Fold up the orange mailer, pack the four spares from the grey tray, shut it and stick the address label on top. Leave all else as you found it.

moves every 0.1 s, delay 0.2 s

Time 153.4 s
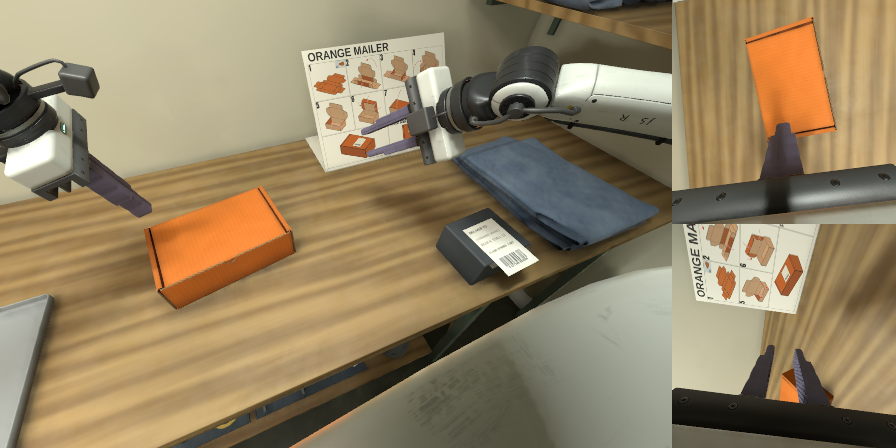C548 R514578367443562554529577443031e615534297 L419584328512597522545514412000e385514241 E474549

B490501477
R497500501 L498501501
L498501501
hold
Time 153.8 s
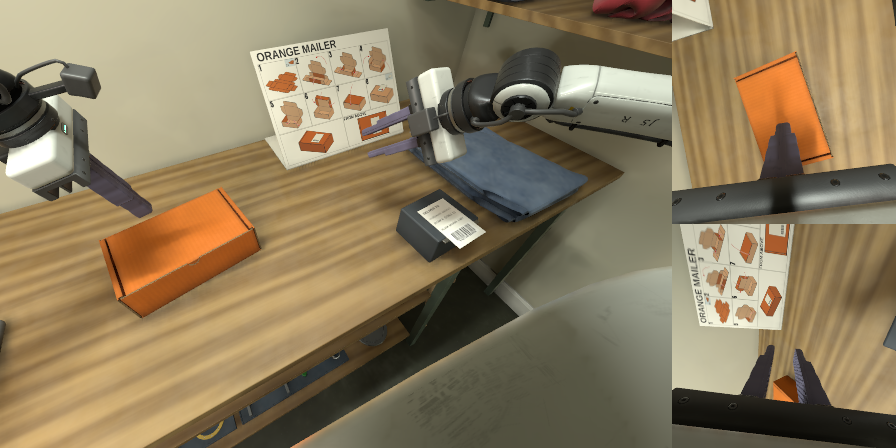C548 R514578367443562554529577443031e618534293 L419584328512597522545514412000e386514242 E474549

R500500500
hold
hold
hold
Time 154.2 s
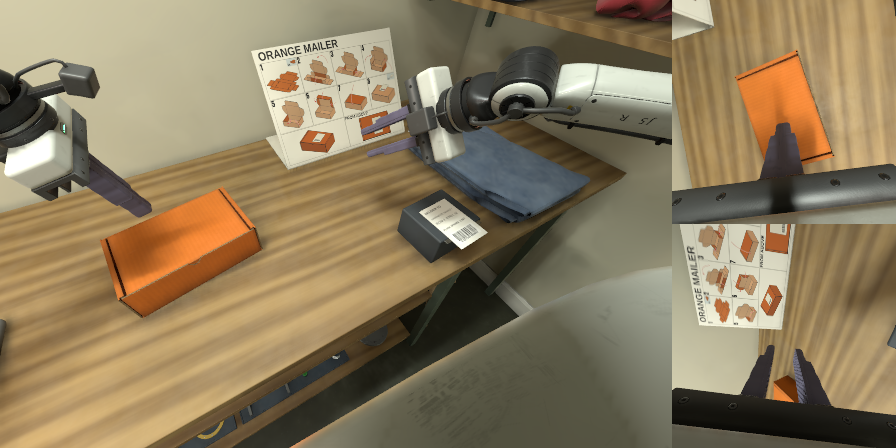C548 R514578367443562554529577443031e618534293 L419584328512597522545514412000e386514242 E474549

hold
hold
Re500506500 Le500500500
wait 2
Re500506500 Le500499500
hold
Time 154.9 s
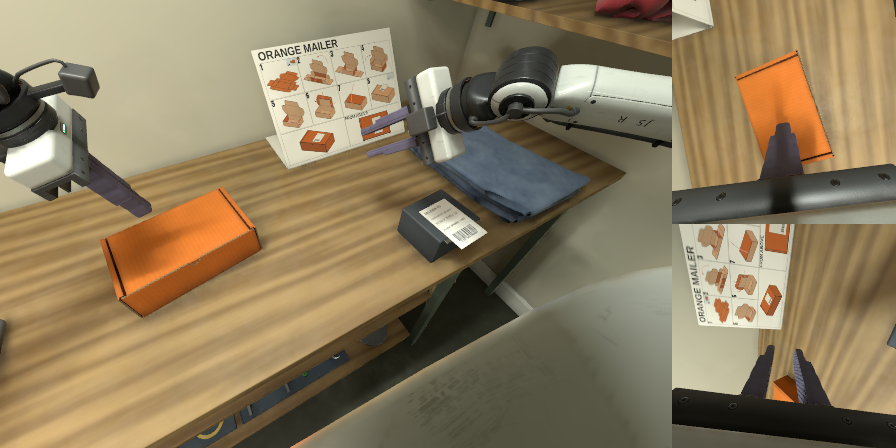C548 R514578367443562554529576442031e618536293 L419584328512597522545514412000e386514242 E474549

hold
Re500506500 Le500500500
hold
Re500507500 Le500500500
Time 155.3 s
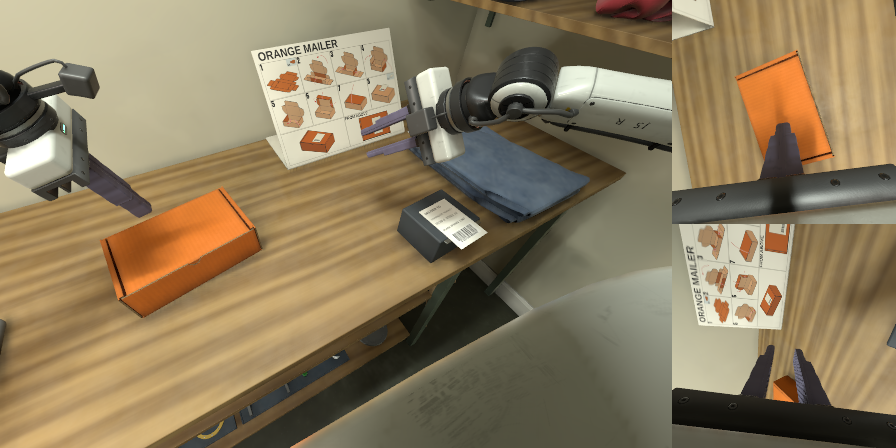C548 R514578367443562554529577443031e618537293 L419584328512597522545514412000e386514242 E474549

hold
Re500507500 Le500500500
hold
Re499508500 Le500500500
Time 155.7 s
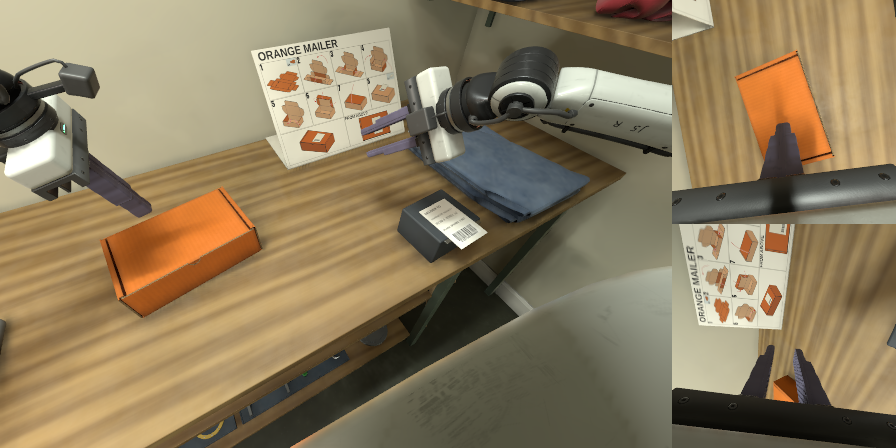C548 R514578367443562554529576442031e618540294 L419584328512597522545514412000e386514242 E474549

hold
Re498511500
hold
Re498513500
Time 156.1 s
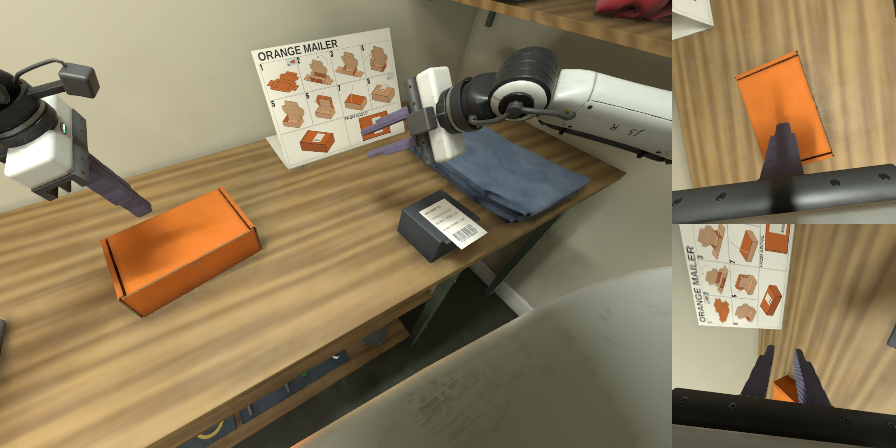C548 R514578367443562554529576442031e617543294 L419584328512597522545514412000e386514242 E474549

Re498514500
Re497518500
Re494522501
Re493524501
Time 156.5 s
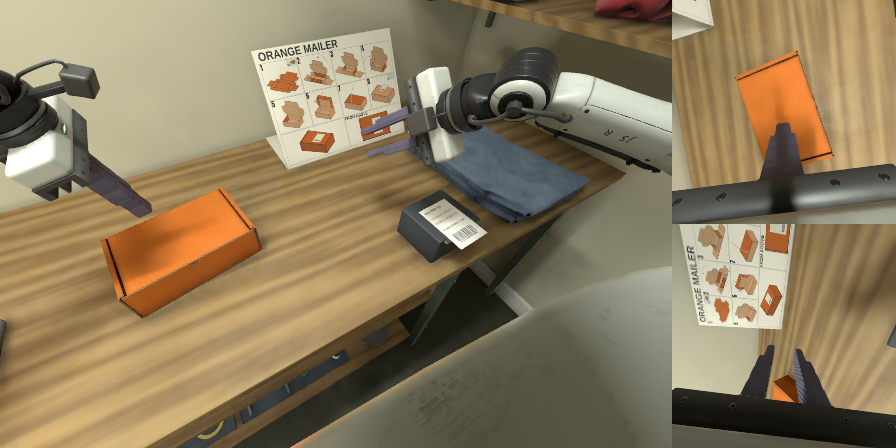C548 R514578367443562554529576443031e617548294 L419584328512597522545514412000e386514242 E474549

Re490527501
Re488532500
Re484535500
Re480536501
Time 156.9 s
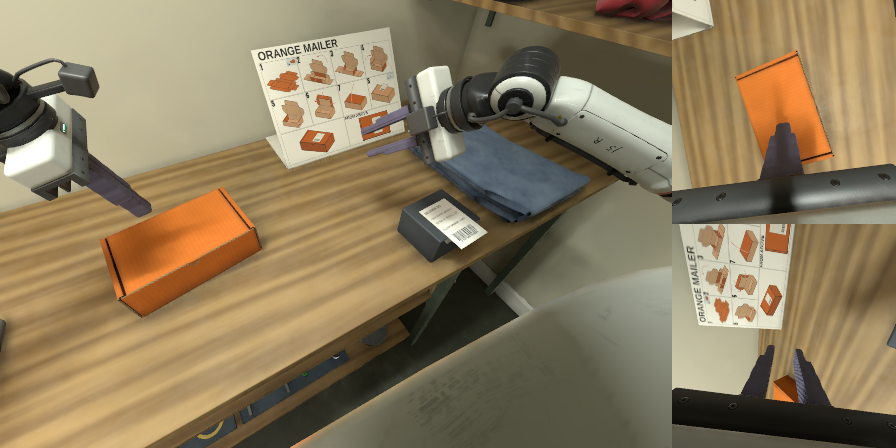C548 R514577367443562554529577443031e614558294 L419584328512597522545514412000e386514242 E474549

Re477536501
R509500492502500501500e485536487
R524500481504499502500e495539466
R537501473506498503500e501539449
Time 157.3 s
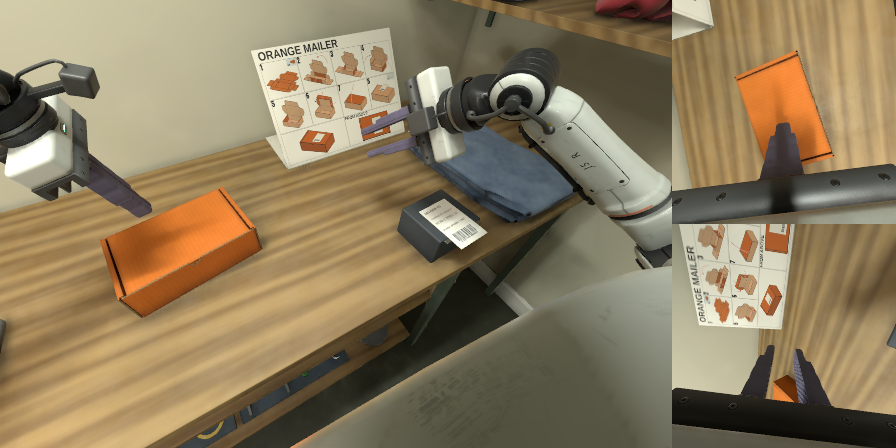C548 R514578367443562554529577443031e606574294 L419584328512597522545514412000e386514242 E474549

R544504469507498504500e503537435
R549508466508498505500e499533424
R551512464508498504500e491529418
R550517463508498504500
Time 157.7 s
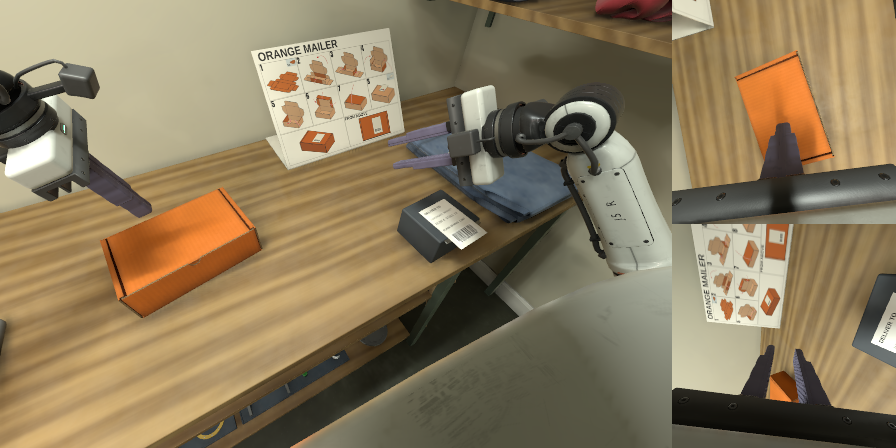C548 R528578356439555557527582450031e605591273 L419584328512597522545514412000e386514242 E474549

R546522464508498504500
R543526466507498504500
R539527469507498504500
R535527472506498503500
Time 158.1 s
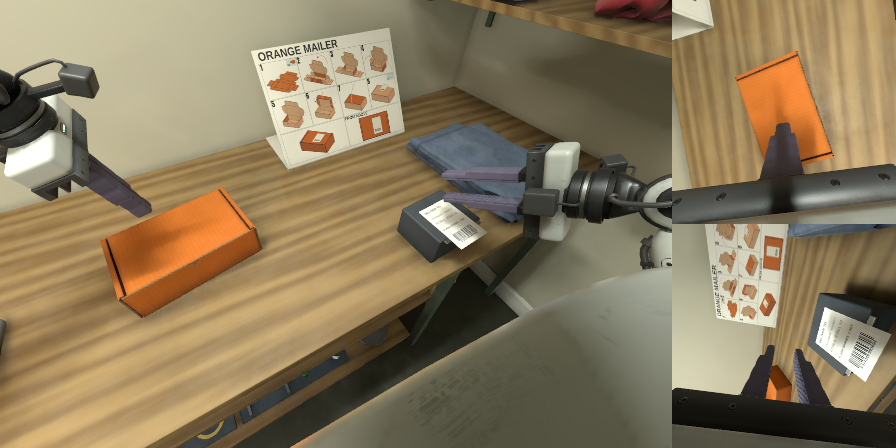C548 R550586341434543562522589461031e597601238 L419584328512597522545514412000e386514242 E474549

R533527475506498503500
R530526478505498503500
R519516486503499502500
R507506495
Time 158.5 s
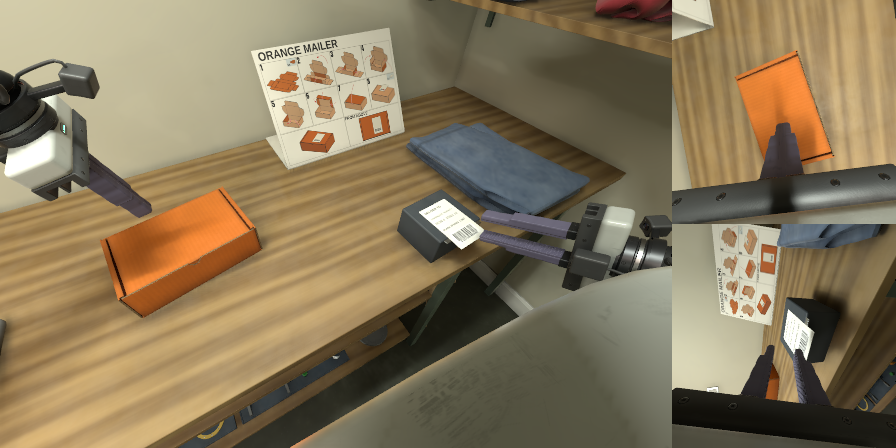C548 R566598328430534564518594470031e586601220 L419584328512597522545514412000e386514242 E474549

hold
hold
hold
hold
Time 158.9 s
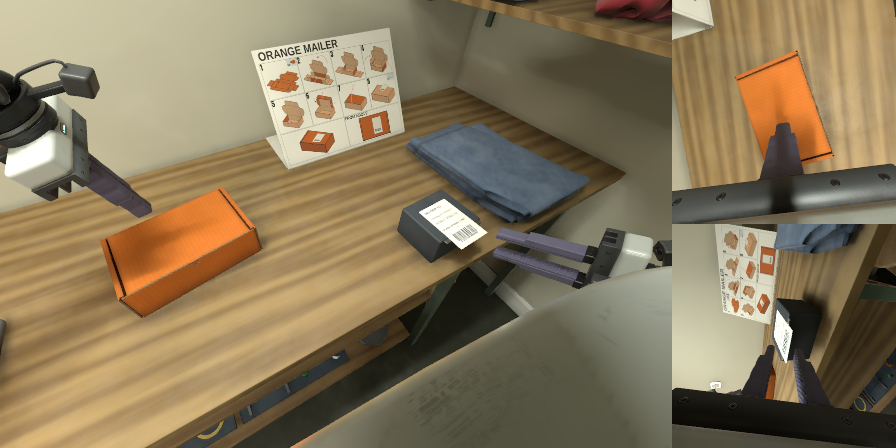C548 R571602324429531564517595473031e584601217 L419584328512597522545514412000e386514242 E474549

R499499501
hold
hold
hold
R492504508e495506507
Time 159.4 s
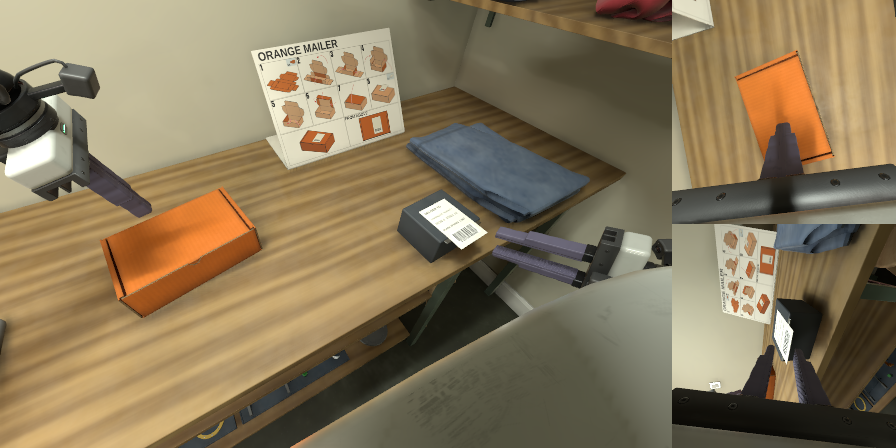C548 R571602324429531564517595473031e584601217 L419584328512597522545514412000e386514242 E474549

R484507515
R483507515
R487506511
R491504508
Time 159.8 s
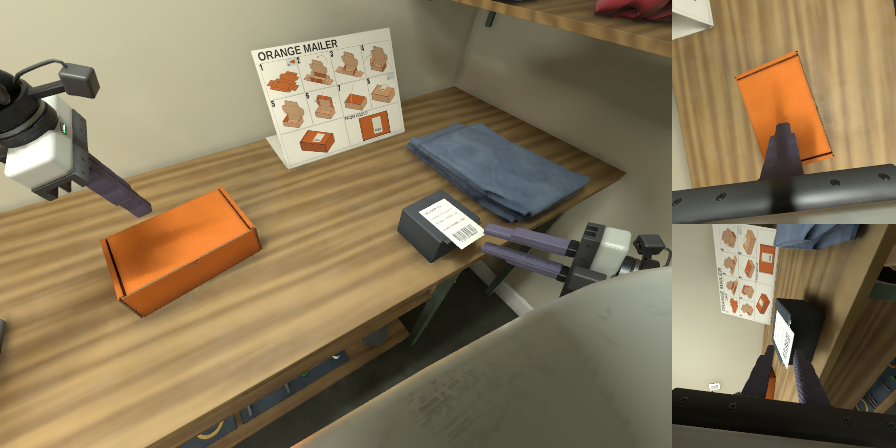C548 R567603328429531564517595473031e583603220 L419584328512597522545514412000e386514242 E474549

R494503506
R497501503
hold
R500500500
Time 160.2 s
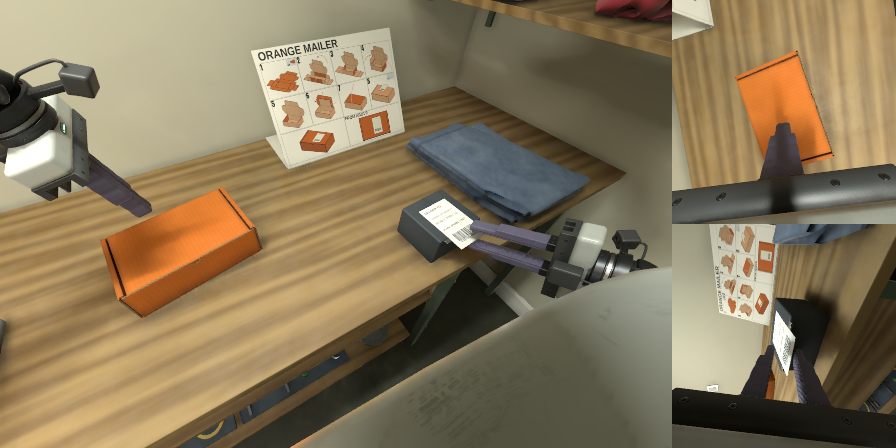C548 R563605332429531564517595473031e582605222 L419584328512597522545514412000e386514242 E474549

R500501500500500500493
R500500500
hold
hold
hold
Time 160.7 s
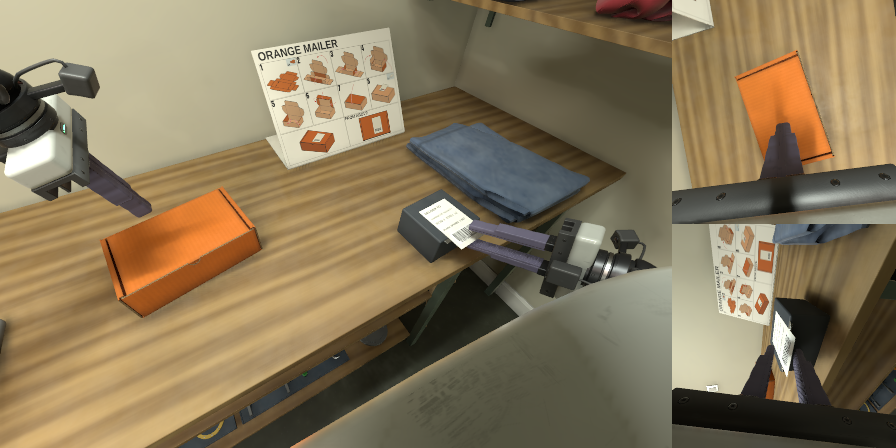C548 R563605332429531564517595473031e581605222 L419584328512597522545514412000e386514242 E474549

R500500500500500500493
hold
R500500500500500500493
hold
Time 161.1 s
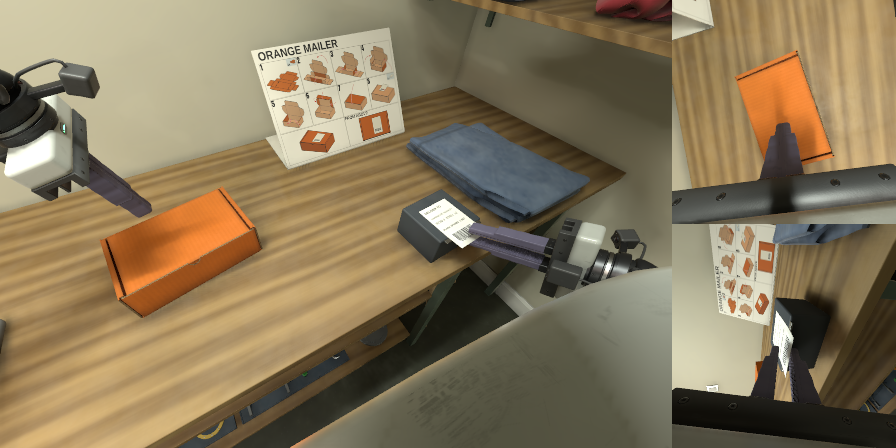C548 R563605332429531564517595473017e582605222 L419584328512597522545514412000e386514242 E474549

R500500500500500500497
hold
R500500500500500500497
hold
